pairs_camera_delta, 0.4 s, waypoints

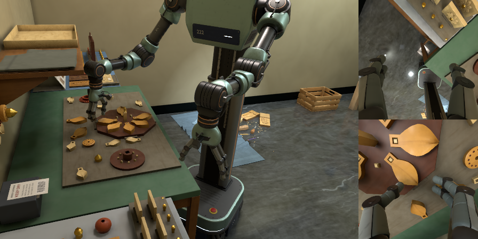R -391 -17 1361, -5 88 46, -34 42 -84, 58, tips 0 -38 145, 12 37 146, -12 37 146. L 74 142 874, -5 88 47, -85 -28 44, 126, tips 0 75 145, 12 -74 147, -12 -74 147. Base. Camera 720, 5 -88 -47

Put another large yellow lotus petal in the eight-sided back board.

R: position x=-37 y=+25 z=-26 rotation rx=-2.7 ry=+45.4 rz=+24.2 grip=+1 thumb thumb_x=+0 thumb_y=+0 thumb_z=+0 index index_x=+0 index_y=+0 index_z=+0 middle middle_x=+0 middle_y=+1 middle_z=+0 | L: position x=+0 y=+0 z=+0 | base forward=+0 left=+0 turn_left=+0.0
